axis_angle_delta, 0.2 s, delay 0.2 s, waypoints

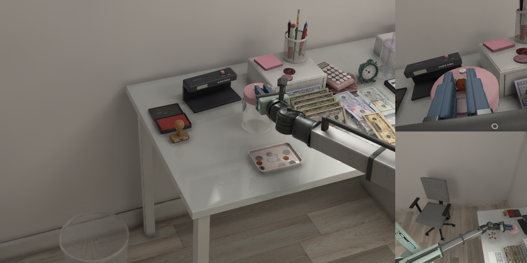R 513 940 159, 76 64 -13, 65 -76 1, 18. Camera -1183 415 1353, 72 32 -61, 41 -91 1

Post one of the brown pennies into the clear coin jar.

position: 0.0 0.0 -0.2; rotation: 0.39 0.92 0.00 0.7; gripper: 1.5
